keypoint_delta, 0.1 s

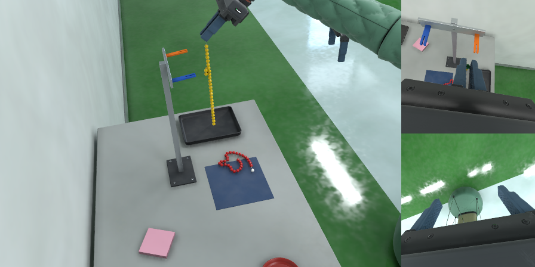R 395 662 1189, 0 100 0, 0 0 100, 110. L -27 451 941, -71 70 -8, -11 0 99, 9. Camera 879, -6 64 77, 100 9 0

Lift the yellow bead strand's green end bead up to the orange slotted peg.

R500500500500500500500500500 L500500500500500496500500505
